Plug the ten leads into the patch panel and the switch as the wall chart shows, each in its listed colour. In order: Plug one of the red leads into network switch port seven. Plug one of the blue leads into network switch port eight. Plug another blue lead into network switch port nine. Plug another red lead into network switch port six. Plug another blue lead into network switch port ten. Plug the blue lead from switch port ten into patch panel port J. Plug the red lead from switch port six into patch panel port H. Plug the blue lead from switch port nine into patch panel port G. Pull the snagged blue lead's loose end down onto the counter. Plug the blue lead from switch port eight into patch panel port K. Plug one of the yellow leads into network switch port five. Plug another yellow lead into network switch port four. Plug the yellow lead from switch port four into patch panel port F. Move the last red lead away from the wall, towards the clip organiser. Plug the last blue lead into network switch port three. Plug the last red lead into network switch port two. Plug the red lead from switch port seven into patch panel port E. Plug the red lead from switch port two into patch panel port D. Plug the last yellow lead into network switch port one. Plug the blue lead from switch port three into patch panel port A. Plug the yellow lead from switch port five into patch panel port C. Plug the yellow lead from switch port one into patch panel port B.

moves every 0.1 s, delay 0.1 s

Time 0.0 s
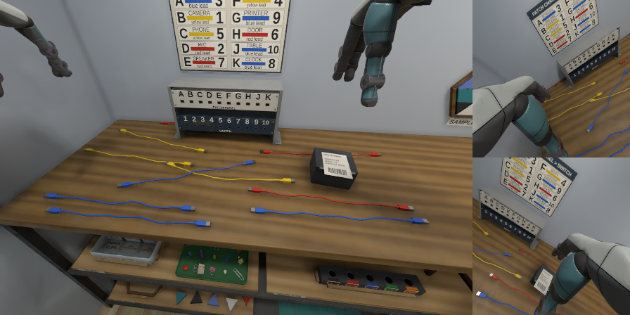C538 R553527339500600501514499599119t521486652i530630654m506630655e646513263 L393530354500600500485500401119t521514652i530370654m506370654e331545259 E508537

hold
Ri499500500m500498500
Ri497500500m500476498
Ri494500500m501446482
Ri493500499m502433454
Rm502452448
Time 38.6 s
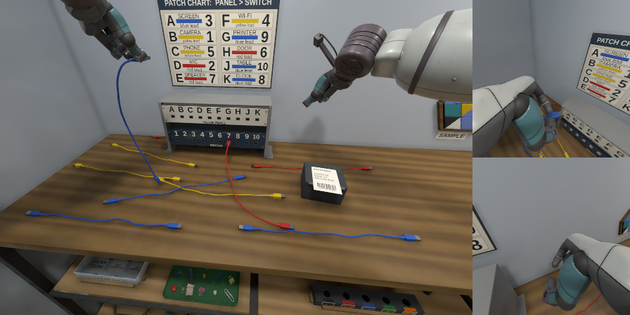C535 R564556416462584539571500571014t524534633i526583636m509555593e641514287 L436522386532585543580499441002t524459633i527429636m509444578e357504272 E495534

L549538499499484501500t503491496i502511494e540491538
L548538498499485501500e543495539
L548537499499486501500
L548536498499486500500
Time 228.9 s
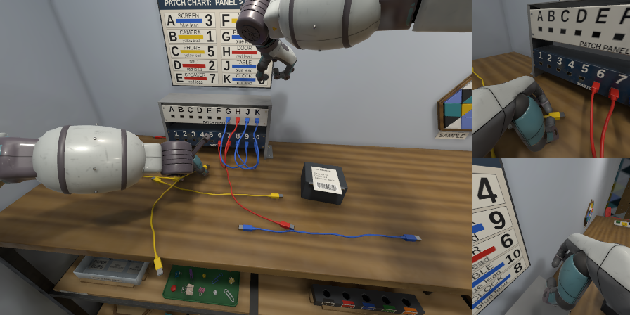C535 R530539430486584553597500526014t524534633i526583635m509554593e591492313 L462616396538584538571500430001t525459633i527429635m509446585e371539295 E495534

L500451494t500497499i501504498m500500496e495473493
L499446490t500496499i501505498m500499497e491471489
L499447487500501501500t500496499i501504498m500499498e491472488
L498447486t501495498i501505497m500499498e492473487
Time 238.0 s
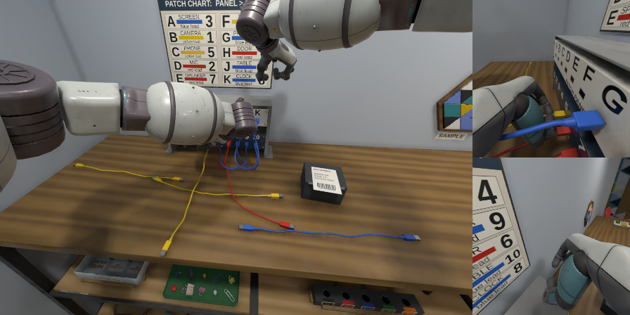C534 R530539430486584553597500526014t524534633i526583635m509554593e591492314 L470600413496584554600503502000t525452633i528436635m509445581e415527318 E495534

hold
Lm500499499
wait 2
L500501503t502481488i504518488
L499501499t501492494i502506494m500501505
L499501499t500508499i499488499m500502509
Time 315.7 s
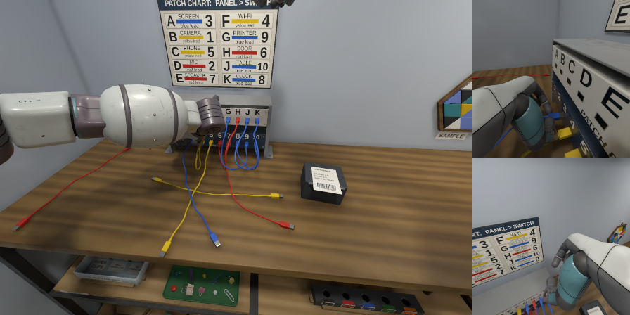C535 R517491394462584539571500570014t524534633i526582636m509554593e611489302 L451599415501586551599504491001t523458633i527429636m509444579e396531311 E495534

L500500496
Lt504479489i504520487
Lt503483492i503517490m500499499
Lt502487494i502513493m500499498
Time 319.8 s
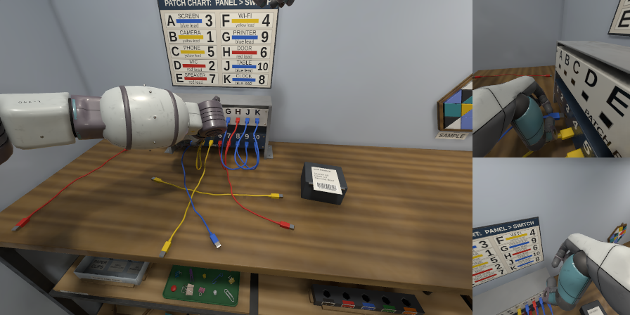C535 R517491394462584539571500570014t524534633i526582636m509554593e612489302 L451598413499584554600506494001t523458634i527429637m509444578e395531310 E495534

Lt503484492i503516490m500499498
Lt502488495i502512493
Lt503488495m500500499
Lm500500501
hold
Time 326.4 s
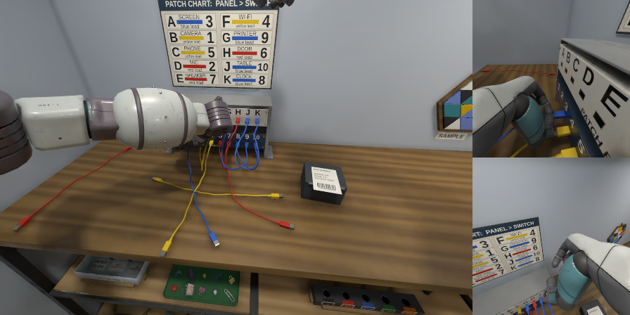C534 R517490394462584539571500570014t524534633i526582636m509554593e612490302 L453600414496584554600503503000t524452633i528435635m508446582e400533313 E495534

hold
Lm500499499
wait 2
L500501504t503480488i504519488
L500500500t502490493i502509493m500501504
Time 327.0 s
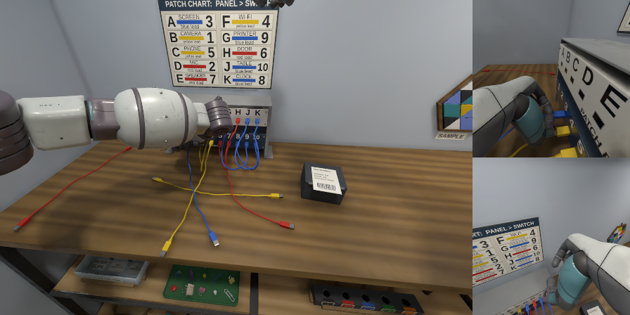C534 R517490394462584539571500570014t524534633i526582636m509554593e612490302 L453600414496584554600503503000t525452633i528435635m508445579e400533313 E495534

Lt500505498i499492498m500499509
L500500499t500514500i498483500m500501513
L500494495t499516501i496483501
L499488487t500515502m500501506
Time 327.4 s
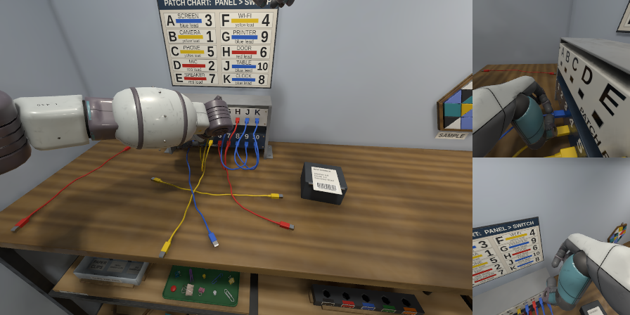C535 R517491394462584539571500570014t524534633i526582636m509554593e611489302 L452599413496584554600503503004t525459632i527424634m508445589e399532312 E495534

L498479479t499510501i499497500m500500502
L498470473t500501500
L497459472t500497500
L495453475t500496500e483471487
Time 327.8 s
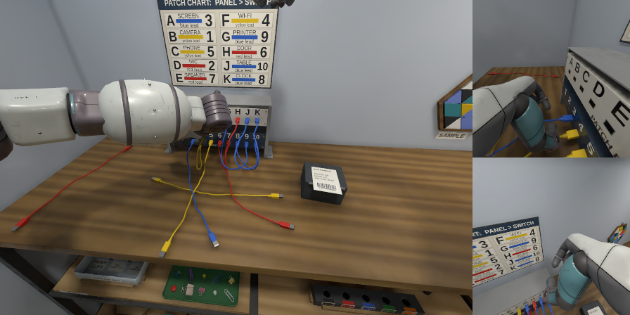C535 R517491394462584539571500570014t524534633i526582636m509554593e611489302 L452592406496584554600503503018t524470633i526417635m508446593e395528310 E495534

L484454486500502500500
L472462497500504500500
L458482510499505500500
L451501519499505500500
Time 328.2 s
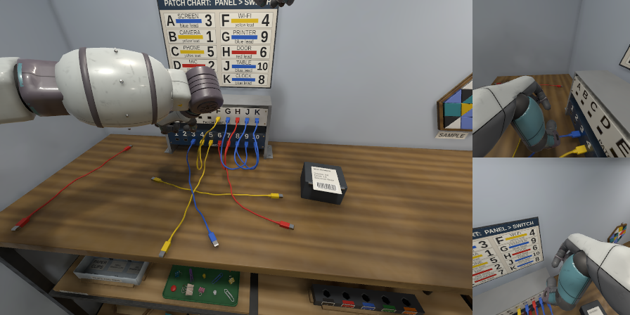C535 R517490394462584539571500570014t524534633i526582636m509554593e611489302 L446574400497584555600503501015t524466633i526417635m508446593e386518303 E495534

L447514524500505499500
L448516525501506499500
L449516524501506499500
L449516524501506500500e478509484
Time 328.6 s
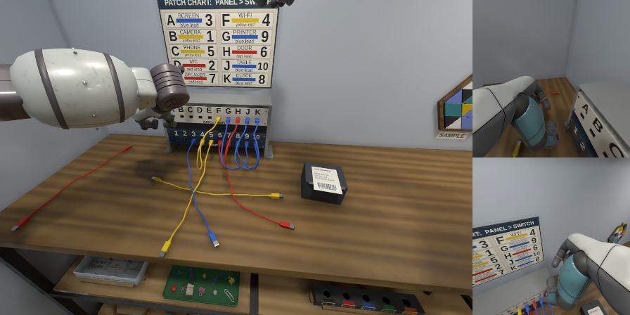C535 R517490394462584539571500570014t524534633i526582636m509554593e611489301 L426577408502584553600502493014t524466633i526417635m508446593e375521296 E495534

L449518524501506500500
L449519524502506499500
L450522524501506499500
L450524524501506499500
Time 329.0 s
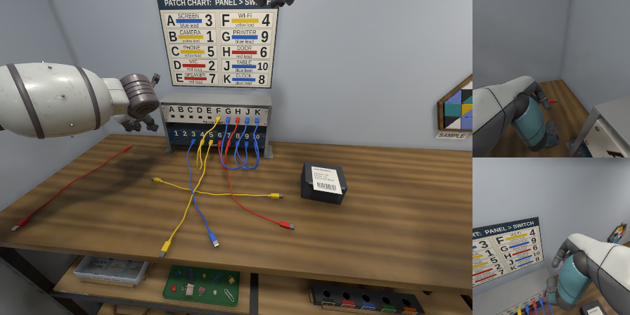C535 R517490394462584539571500570014t524534633i526582636m509554593e611489302 L406584418507584553599501485014t524466633i526417635m508446593e367526290 E495534

L451526523501506500500
L453529521502506500500e492514494
L459531520502505500500e495516496
L465531517501504499500e498517499
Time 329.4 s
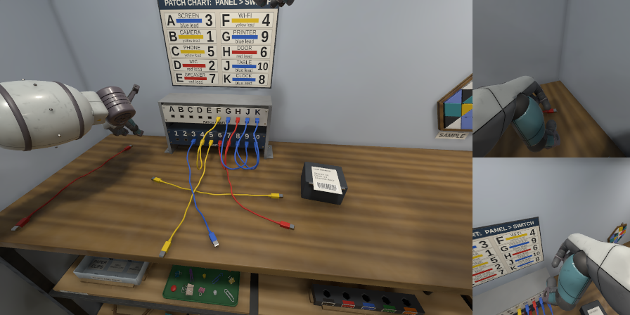C535 R517490394462584539571500570014t524534633i526582636m509554593e611489302 L387595427512585552597500476014t524466633i526417635m508446593e363532287 E495534

L478529510501503500500e499515500
L489523505
L498514501
L500505500
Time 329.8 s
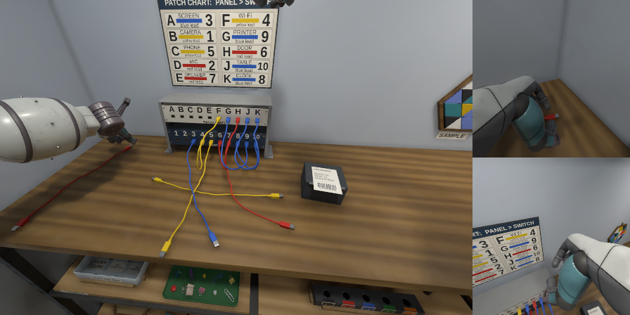C535 R517491394462584539571500570014t524534633i526582636m509554593e612489302 L377606431515584552596500472014t524466633i526417635m508446593e363538287 E495534

hold
hold
hold
L494507503500498500500
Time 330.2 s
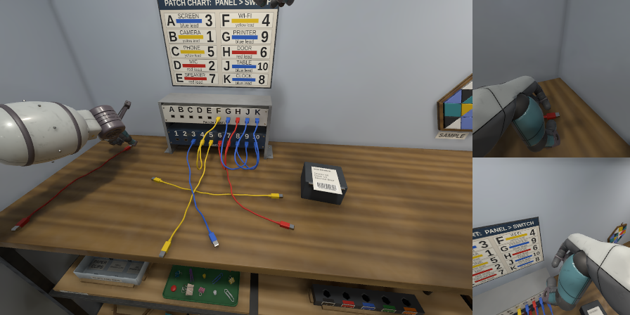C535 R517490394462584539571500570014t524534633i526582636m509554593e611489302 L377607431515584552596500472014t524466633i526417635m508446593e362538287 E495534

L489513504500496499500
L487518505500495499500
L488518505500495500500
L493519503
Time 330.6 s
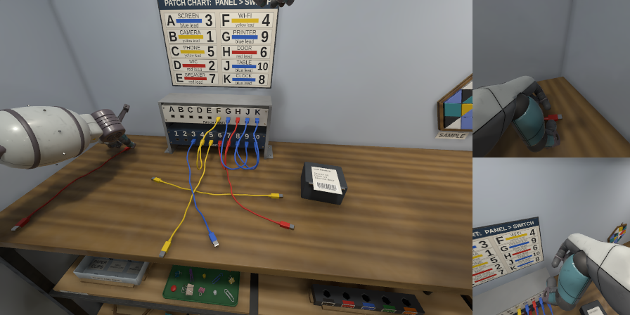C535 R517490394462584539571500570014t524534633i526582636m509554593e611489302 L373613433513584553597499477014t524466633i526417635m508446593e364541289 E495534

L497517501
L499510500
L499504500500499500500
Lt500501500
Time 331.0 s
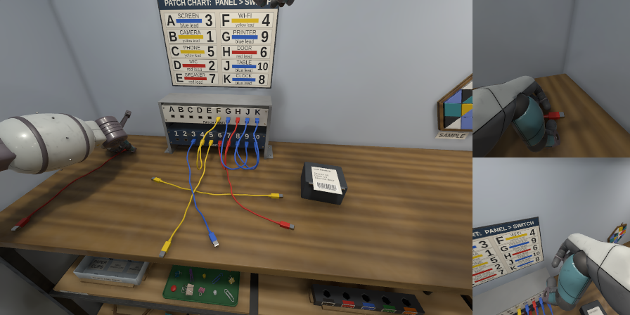C535 R517490394462584539571500570014t524534633i526582636m509554593e611489302 L371618433512584553598500479014t524466633i526417635m508446593e365544290 E495534

L500502500t500499499i500503499m500500498
Lt500496498i501506498m500501496
Lt500494498i501507498
Li500503499m500500496
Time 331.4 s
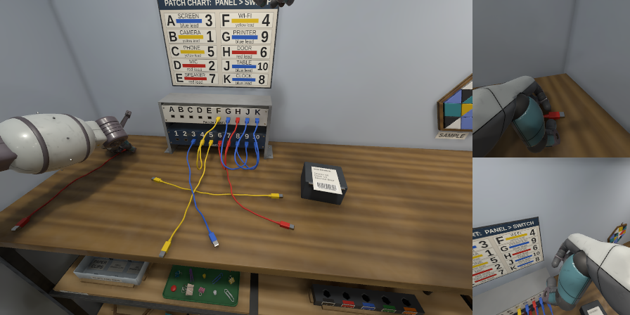C535 R517490394462584539571500570014t524534633i526582636m509554593e611489302 L371618433511584553598500479010t525464632i526421634m508446590e366544291 E495534

Lt499503502i499495502m500500503
Lm500500503
L500498501500501500500t499506503m500499504
L501498501t499505502i499497501m500499502
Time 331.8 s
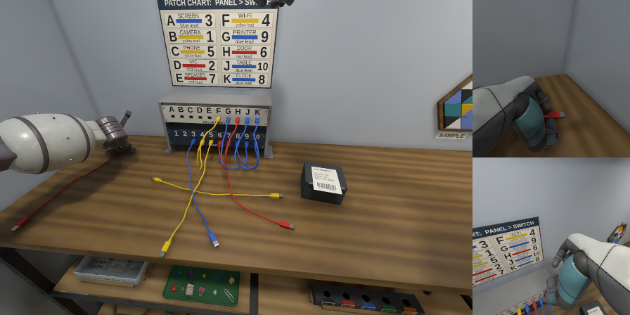C535 R517490394462584539571500570014t524534633i526582636m509554593e611489302 L371618433511584553598500479011t524465633i526419635m508447591e366544291 E495534

L501498502
Lt500501500
L501502501
L501505501t500498499i500501500
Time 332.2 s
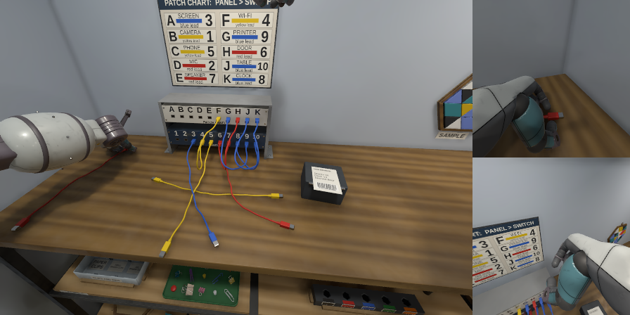C535 R517490394462584539571500570014t524534633i526582636m509554593e611489302 L372617434512584553598500478016t524468634i526417635m508446593e366544291 E495534

Lt500498499
L500504500
hold
Lt500499500
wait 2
L501500501
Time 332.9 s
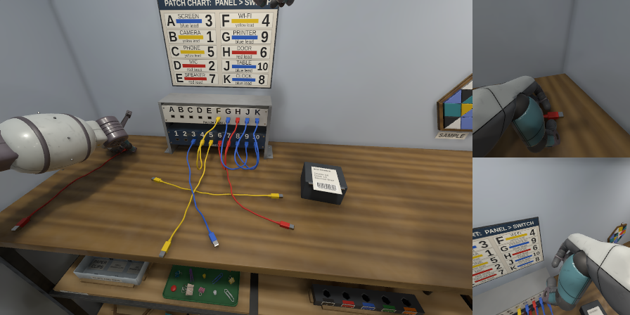C535 R517490394462584539571500570014t524534633i526582636m509554593e611489302 L372618434512584553598500478014t524466633i526418635m508446593e366544291 E495534

L501497501
L499496500
L498498499
L498502499
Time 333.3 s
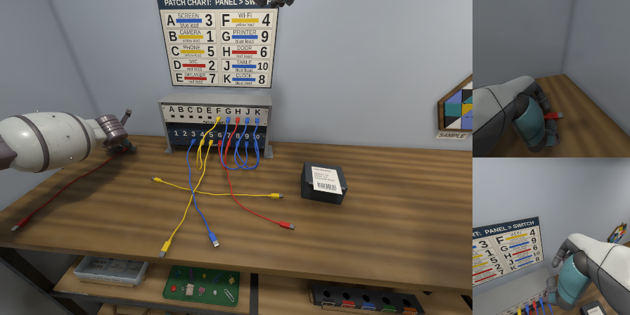C535 R517490394462584539571500570014t524534633i526582636m509554593e611489302 L371617434512584553598500478014t524466633i526418635m508446593e366544291 E495534

L499506499
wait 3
Li500499500
hold
Lt499501500
hold
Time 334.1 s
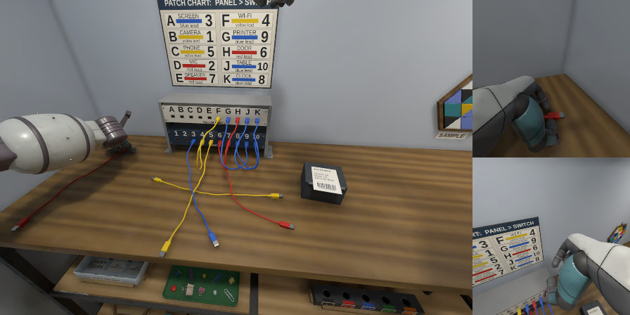C535 R517490394462584539571500570014t524534633i526582636m509554593e611489302 L371618434512584553598500478014t524466633i526418635m508446593e366544291 E495534

hold
Lt499497501i500503501
Lt499496501i500504501
Li500504500
Lt500497500i501505500
Li501505500
Li501505500
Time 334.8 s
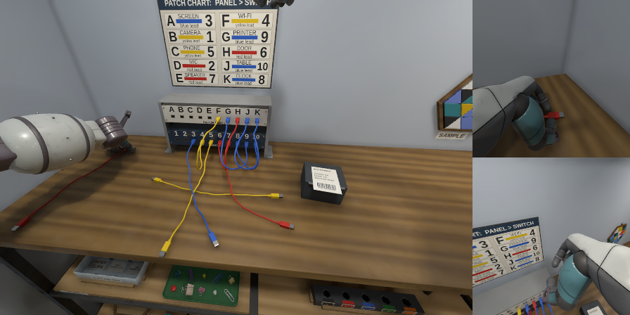C535 R517490394462584539571500570014t524534633i526582636m509554593e611489302 L371618434512584553598500478008t525462633i526422635m508446593e365544291 E495534

Lt499498500i500505500
Lt499497500i500505500
Lt499496500i500505500
Lt499499499i500501499
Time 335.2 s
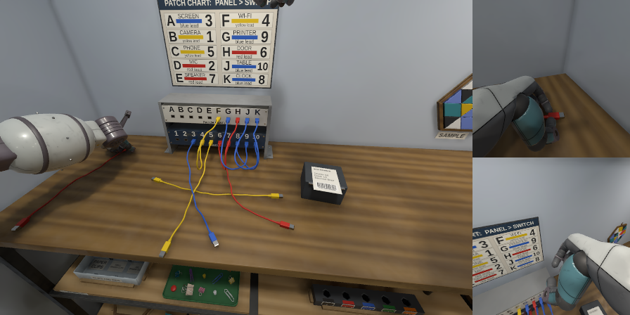C535 R517490394462584539571500570014t524534633i526582636m509554593e611489302 L371618434512584553598500478003t525460633i527428636m508446593e365544291 E495534

Lt500495498i501504497m500500497
Lt501492496i502508495m500501496
hold
Lt500491497i501509496m500500496
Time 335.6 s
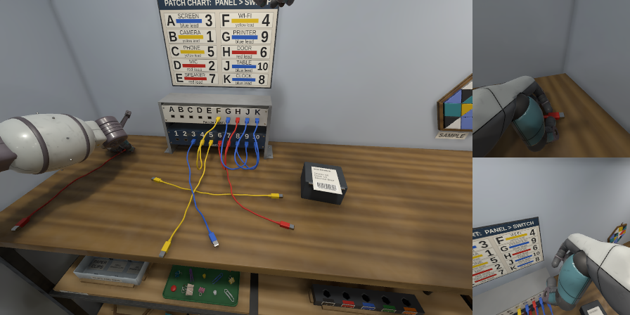C535 R517490394462584539571500570014t524534633i526582636m509554593e611489302 L371618434512584553598500478001t525459632i527429635m509446590e366544291 E495534

L500497501i501509496m500500496
L500487500m500500496
L501474500t500492497i501508496m500500496
L504461498t500495498i501505497m500500496e496480496
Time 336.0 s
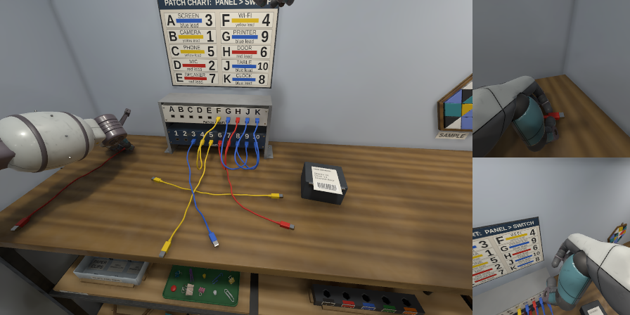C535 R517491394462584539571500570014t524534633i526582636m509554593e611489301 L371615434512584553598500478001t524459633i527429635m509446585e365544290 E495534

L510454496t500497499i501504498m500500496e496476495
L518450494500499501500t501496499i501505498m500500496e499474498
L523451492499498501500m500499497
L527451492499497501500t501495498i501506497
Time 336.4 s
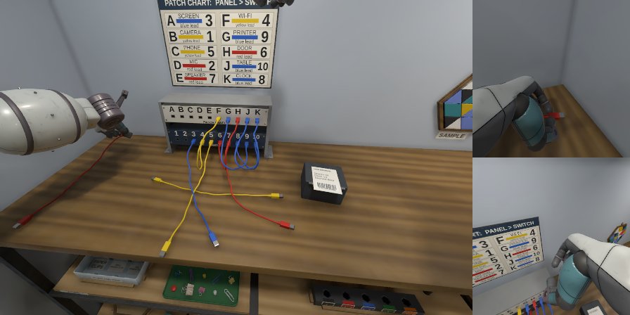C535 R517490394462584539571500570014t524534633i526582636m509554593e611489302 L377594431510584554598501480001t525459633i527429636m509446580e364532288 E495534

L530453490t500493497i501507496m500498499
L534457487499498500500i501508496
L537462484499497501500t501491497
L541468481499497501500t501491496i502509495
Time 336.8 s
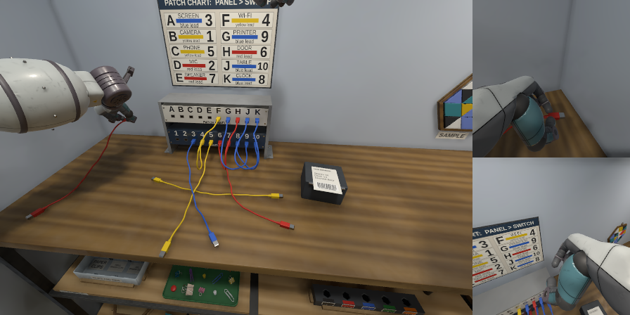C535 R517490394462584539571500570014t524534633i526582636m509554593e611489302 L388578427508584554599501483002t524459633i527429636m509444579e365526288 E495534

L545477478499497501500e509481504
L548486475498497500500
L549493472498497500500
L549499471498497500500
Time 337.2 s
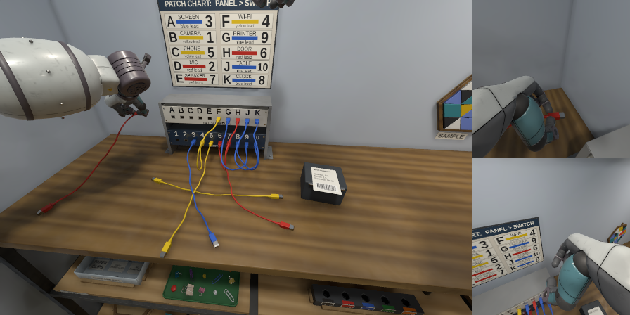C535 R517491394462584539571500570014t524534633i526582636m509554593e611490302 L406570418505584554599502488002t525459633i527429636m509444579e368520290 E495534

L548502470498497501500
L548503469
L547504467499498500500
L544507466499497500500e516494511
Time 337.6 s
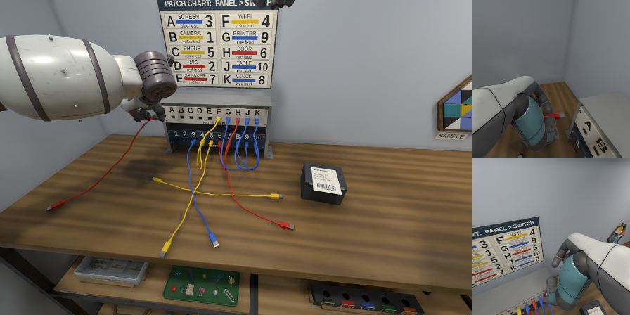C535 R517491394462584539571500570014t524534633i526582636m509554593e611490302 L425570406502585553600503491002t525459633i527429636m509444579e372518293 E495534

L539519473498497500500e517499513
L530534486e517512516
L520548502498499500500e517521518
L510554513t501494498i501507496
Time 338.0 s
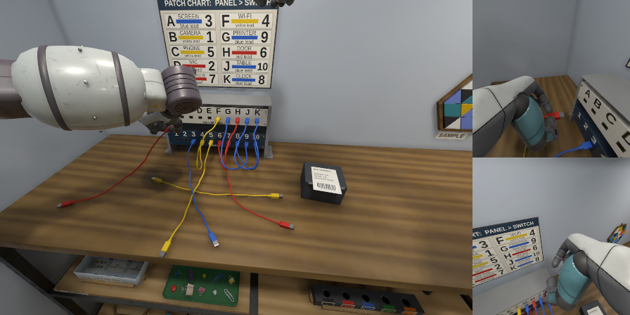C535 R517490394462584539571500570014t524534633i526582636m509554593e611489302 L439578397500585553600503494002t525459633i527429636m509444579e377518297 E495534

L505547523t501497499i501504498
L503537529t501496498i501505497
L503525530t501494498i501506497
L503515526t501493497i501507496
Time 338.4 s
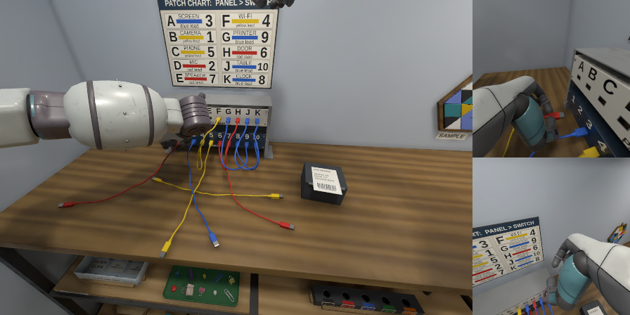C535 R517491394462584539571500570014t524534633i526582636m509554593e612490302 L441596406500586552600503495002t525459633i528429635m509444579e385528304 E495534

L502506518t501492497i501508496
L501502508t501491496i502509495
L500500502t500491497i501509496
Lt500494498i501506497
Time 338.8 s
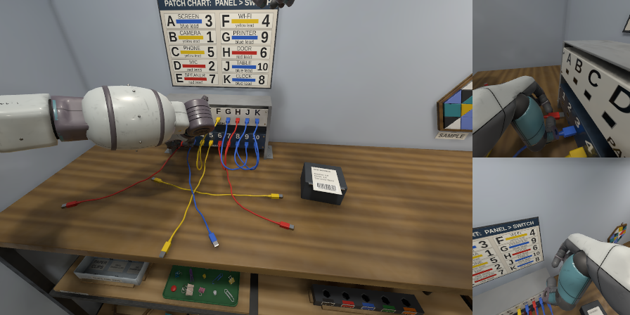C535 R517491394462584539571500570014t524534633i526582636m509554593e611490302 L442599412500585552600503494002t525459633i528429635m509444579e389531307 E495534

Lt500495499i501505498
Li501505498
hold
Lt500495498
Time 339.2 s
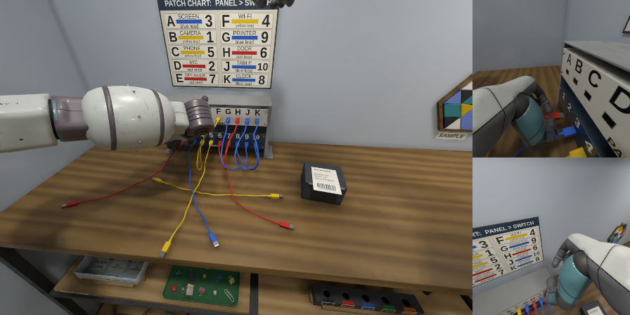C535 R517491394462584539571500570014t524534633i526582636m509554593e611490302 L442599412500585552600503494002t524459633i527429636m509444579e389531307 E495534

hold
L500500501t500492497i501508496m500500501
L500501503501500501500t501489495i502511494
L500501505
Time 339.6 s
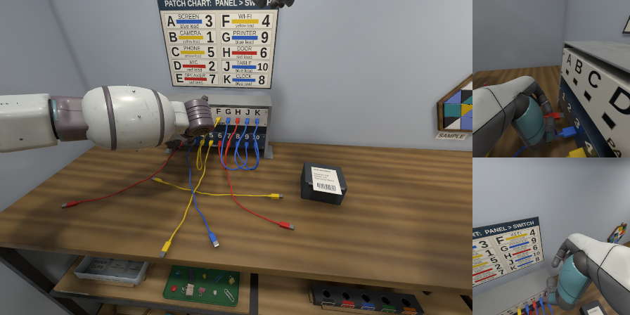C535 R517491394462584539571500570014t524534633i526582636m509554593e612490302 L442599413500585552600503494002t524459633i527429636m509444579e389531307 E495534

L500501505
L500500506t501488495i502512494m500500499
L500500507t501489495i502511494
L500500507
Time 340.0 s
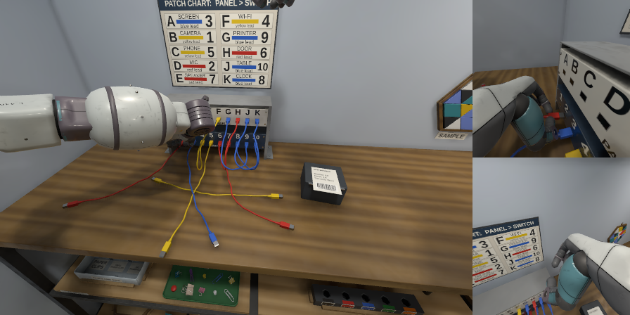C535 R517491394462584539571500570014t524534633i526582636m509554593e612490302 L442599415500585553600504494001t524459633i527429636m509444579e390531308 E495534

hold
Lt503487495i503513493
Lt503485493i503515491
Lt503483492i503517490
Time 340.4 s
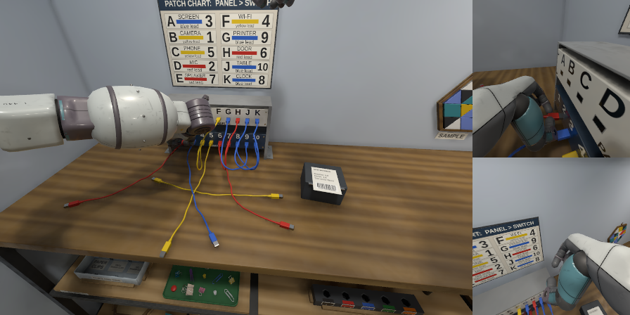C535 R517491394462584539571500570014t524534633i526582636m509554593e611490302 L442599416500585553600504494001t523458633i528429636m509444578e391531308 E495534

L501501501t503481490i503519488
Lt504479489i504521487
Lt504478488i503522486
hold
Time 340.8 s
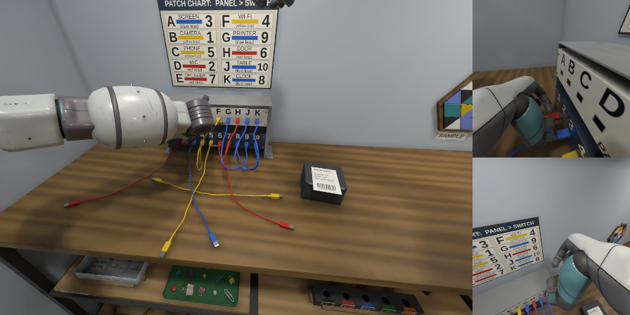C535 R517491394462584539571500570014t524534633i526582636m509554593e611490302 L442599416500585553600504494001t523458633i528430636m509444578e391531308 E495534

L500501502
L501502504501499500500
L501502505
hold
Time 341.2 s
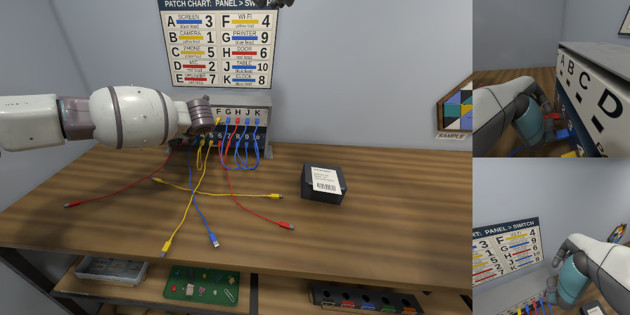C535 R517491394462584539571500570014t524534633i526582636m509554593e612490302 L442599417499584554600504495001t522458633i527429636m509444578e392531309 E495534

hold
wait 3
Lt504480489i504520487m500500501
L501500501t503489494i502509493m500501506
Lt502499499i500497498m500502512
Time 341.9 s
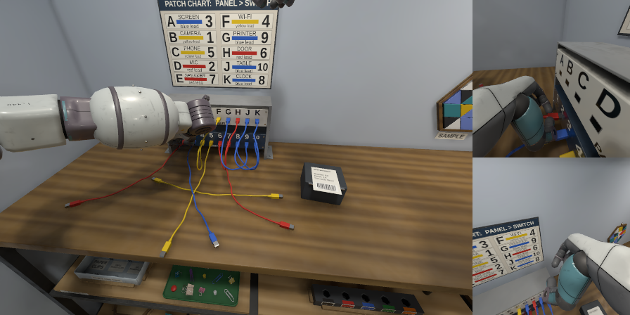C535 R517491394462584539571500570014t524534633i526582636m509554593e612490302 L442599417499584554600504495001t522458633i527429636m509444579e392532309 E495534

L501500501500499500500t502503500i499493499m500500510
L501501497500497500500t502505501i499493500m500500508
L502502492500495500500i499494500m500500504
L503503490500495500500t501504501i500498500
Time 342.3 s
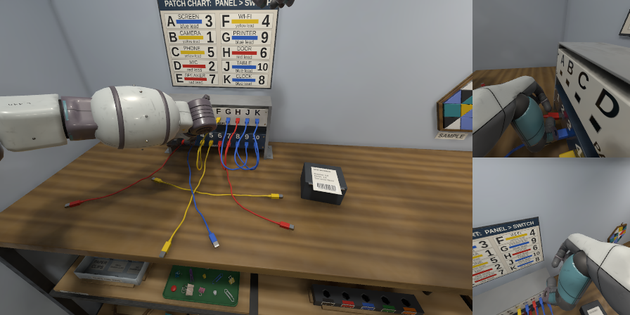C535 R517491394462584539571500570014t524534633i526582636m509554593e612490302 L443599416498584554600504497007t524461633i526422635m509445591e392532309 E495534

L503502490500495499500t500501500
Li500501500
L501501497
hold
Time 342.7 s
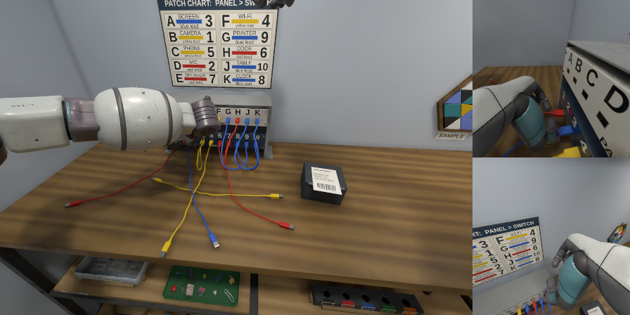C535 R517491394462584539571500570014t524534633i526582636m509554593e612490302 L444600413496584554600503503008t525462633i526421635m509446593e393532309 E495534

Lt498500500
Lt498499500i500501500
Lt499496500i501505500
Lt499496500
Lt499496500i500505500
